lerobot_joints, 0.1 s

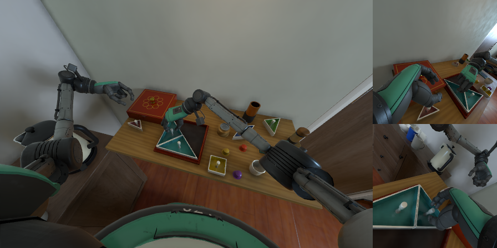R joints 51 6 -56 68 79 -69 -63, 452 130 59, 1 16 -99, -24 96 15, 25, tips 15 28 124, 24 68 126, 7 68 126, -10 42 60, -22 40 54. L joints 39 30 15 58 79 -103 -16, 506 341 173, -33 -75 -57, -92 40 0, 30, tips 15 -24 124, 23 -69 125, 7 -69 126, -10 -41 66, -21 -39 59. Torso joints 341. Base. Head 8 48. Camera 95 11 543, 63 9 -77, 13 -99 -1
{"right_j1.pos": 50.6, "right_j2.pos": 5.7, "right_j3.pos": -56.4, "right_j4.pos": 68.1, "right_j5.pos": 79.4, "right_j6.pos": -68.6, "right_j7.pos": -63.1, "right_grip.pos": 26, "right_thumb_x.pos": 15.1, "right_thumb_y.pos": 28.2, "right_thumb_z.pos": 124.1, "right_index_x.pos": 24.2, "right_index_y.pos": 68.0, "right_index_z.pos": 125.7, "right_middle_x.pos": 6.5, "right_middle_y.pos": 67.8, "right_middle_z.pos": 125.7, "right_ring_x.pos": -9.9, "right_ring_y.pos": 41.7, "right_ring_z.pos": 59.5, "right_little_x.pos": -21.6, "right_little_y.pos": 39.9, "right_little_z.pos": 53.9, "left_j1.pos": 38.8, "left_j2.pos": 30.5, "left_j3.pos": 15.3, "left_j4.pos": 57.9, "left_j5.pos": 78.7, "left_j6.pos": -103.5, "left_j7.pos": -15.9, "left_grip.pos": 31, "left_thumb_x.pos": 14.7, "left_thumb_y.pos": -24.3, "left_thumb_z.pos": 124.2, "left_index_x.pos": 23.3, "left_index_y.pos": -69.3, "left_index_z.pos": 125.5, "left_middle_x.pos": 6.6, "left_middle_y.pos": -68.9, "left_middle_z.pos": 125.7, "left_ring_x.pos": -9.6, "left_ring_y.pos": -40.6, "left_ring_z.pos": 65.5, "left_little_x.pos": -21.5, "left_little_y.pos": -39.0, "left_little_z.pos": 59.4, "t1.pos": 340.5, "forward.pos": 0.0, "left.pos": 0.0, "turn_left.pos": 0.0, "pan.pos": 7.5, "tilt.pos": 48.1}

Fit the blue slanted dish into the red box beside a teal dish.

{"right_j1.pos": 50.8, "right_j2.pos": 5.8, "right_j3.pos": -56.3, "right_j4.pos": 68.4, "right_j5.pos": 79.4, "right_j6.pos": -68.8, "right_j7.pos": -62.8, "right_grip.pos": 29, "right_thumb_x.pos": 14.8, "right_thumb_y.pos": 25.5, "right_thumb_z.pos": 124.1, "right_index_x.pos": 24.2, "right_index_y.pos": 68.7, "right_index_z.pos": 125.8, "right_middle_x.pos": 6.5, "right_middle_y.pos": 68.8, "right_middle_z.pos": 125.7, "right_ring_x.pos": -9.9, "right_ring_y.pos": 40.4, "right_ring_z.pos": 64.7, "right_little_x.pos": -21.5, "right_little_y.pos": 40.0, "right_little_z.pos": 55.5, "left_j1.pos": 38.8, "left_j2.pos": 30.5, "left_j3.pos": 15.3, "left_j4.pos": 58.0, "left_j5.pos": 78.7, "left_j6.pos": -103.5, "left_j7.pos": -15.9, "left_grip.pos": 31, "left_thumb_x.pos": 14.9, "left_thumb_y.pos": -24.6, "left_thumb_z.pos": 124.1, "left_index_x.pos": 23.3, "left_index_y.pos": -69.3, "left_index_z.pos": 125.5, "left_middle_x.pos": 6.6, "left_middle_y.pos": -69.0, "left_middle_z.pos": 125.7, "left_ring_x.pos": -9.7, "left_ring_y.pos": -40.7, "left_ring_z.pos": 64.7, "left_little_x.pos": -21.0, "left_little_y.pos": -39.1, "left_little_z.pos": 58.8, "t1.pos": 340.5, "forward.pos": -0.1, "left.pos": -0.1, "turn_left.pos": 0.0, "pan.pos": 7.6, "tilt.pos": 48.1}
